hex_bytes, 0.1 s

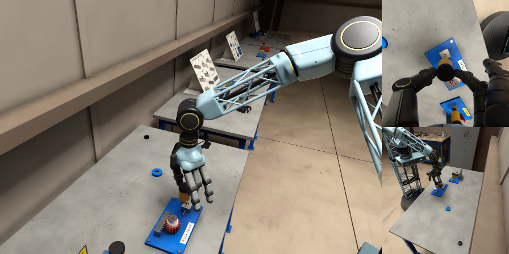R 20 633 712, 0 100 0, 63 0 -78, 37, tips 0 -30 176, 30 95 176, 0 30 178, -30 101 174. Base. Camera 773, 3 49 87, 100 -6 0

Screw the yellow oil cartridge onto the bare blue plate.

8187FC815800800800DA9800800800800800800800800800800800800800800800
